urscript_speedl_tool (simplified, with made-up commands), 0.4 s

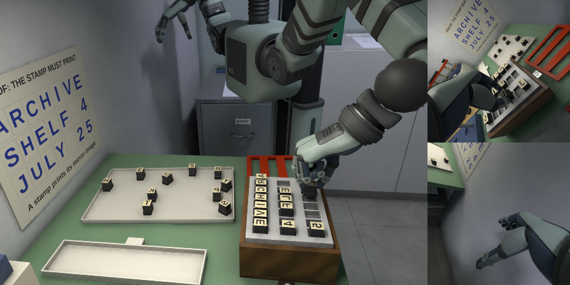R -135 175 1069, 0 100 0, -93 0 -36, 81, tips 13 -10 103, 18 89 104, 3 90 105, -11 90 102. L 149 314 432, 0 100 4, 99 1 -13, 6, tips 14 -27 104, 13 -53 105, 5 -38 53, -9 -35 48. Base. Camera 425, -2 47 88, 100 5 0

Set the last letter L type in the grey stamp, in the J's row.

right: speedl(in_tool([0.000, 0.000, 0.000, 0.00, 0.00, 0.00]), a=5)
right: rq_move(0)
right: set_thumb([0.000, 0.000, 0.000])
right: set_index([0.000, 0.000, 0.000])
right: set_middle([0.000, 0.000, 0.000])
right: set_ring([0.000, 0.000, 0.000])
left: speedl(in_tool([0.001, -0.001, 0.023, -0.02, -0.09, 0.00]), a=5)
left: rq_move(255)
left: set_thumb([0.000, 0.000, 0.000])
left: set_index([0.000, 0.000, 0.000])
left: set_middle([0.000, 0.000, 0.000])
left: set_ring([0.000, 0.000, 0.000])
set_base([0.000, 0.000, 0.000])
